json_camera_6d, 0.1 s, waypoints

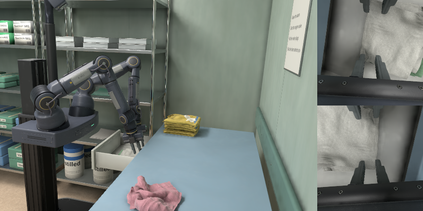R -124 266 1538, 22 91 34, 97 -19 -11, 22. L -113 246 1640, 19 98 0, -97 19 12, 22. Base. Camera 1409, 3 -97 -24
{"right": {"position": [-0.124, 0.266, 1.538], "rotation": [0.038, -0.357, 0.933, 0.975, -0.193, -0.113], "gripper": 0.022}, "left": {"position": [-0.113, 0.246, 1.640], "rotation": [-0.121, 0.024, -0.992, -0.974, 0.190, 0.124], "gripper": 0.022}, "base": [0.000, 0.000, 0.000]}

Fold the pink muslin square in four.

{"right": {"position": [-0.135, 0.239, 1.535], "rotation": [0.030, -0.361, 0.932, 0.978, -0.181, -0.101], "gripper": 0.022}, "left": {"position": [-0.121, 0.218, 1.636], "rotation": [-0.102, 0.023, -0.995, -0.977, 0.183, 0.105], "gripper": 0.022}, "base": [0.000, 0.000, 0.000]}
